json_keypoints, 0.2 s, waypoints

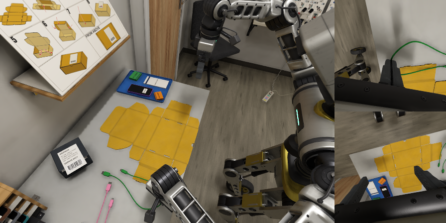R 471 -74 368, 0 0 -100, 0 100 0, 110. L 460 349 76, 0 0 -100, 94 -33 0, 2. Base. Camera 410 526 770, 20 -63 -75, -94 -35 5
{"right": {"points": [471.0, -73.7, 488.3, 471.1, -138.7, 368.3, 471.0, -8.7, 368.3]}, "left": {"points": [459.8, 349.4, 195.8, 470.5, 345.4, 75.9, 449.6, 352.6, 75.8]}, "base": [0.0, 0.0, 0.000]}

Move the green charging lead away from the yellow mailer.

{"right": {"points": [471.2, -73.8, 488.2, 471.3, -138.8, 368.2, 471.2, -8.8, 368.2]}, "left": {"points": [469.7, 382.6, 177.5, 478.7, 377.9, 57.5, 461.2, 387.5, 57.5]}, "base": [0.0, -0.1, 0.000]}
